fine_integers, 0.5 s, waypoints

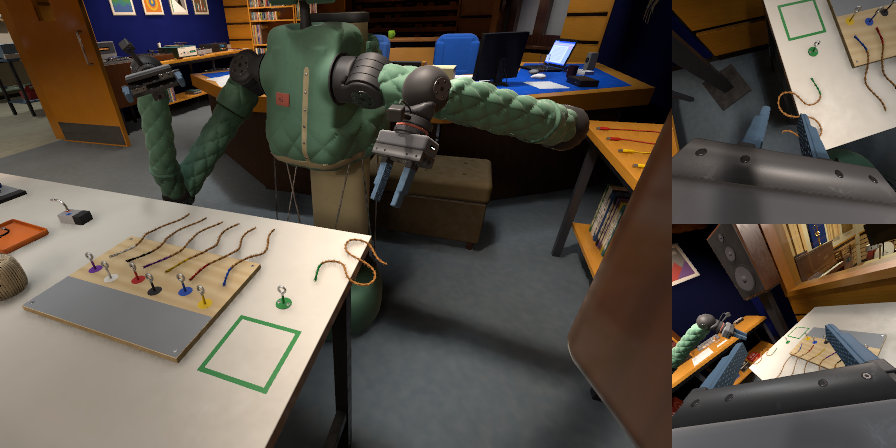R 580 -68 1120, 51 86 -8, 84 -51 -19, 110. L 550 518 959, 54 -9 -83, -28 -96 -8, 39. Camera 1098 745 1255, -73 -46 -51, -52 86 -3
57961,-6790,112016,-16986,-7664,-14126,11000,55010,51763,95924,29655,-4672,9047,3917

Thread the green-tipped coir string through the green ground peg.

57947,-6799,112048,-16966,-7665,-14135,11000,62001,40054,85318,30402,-784,7361,2425
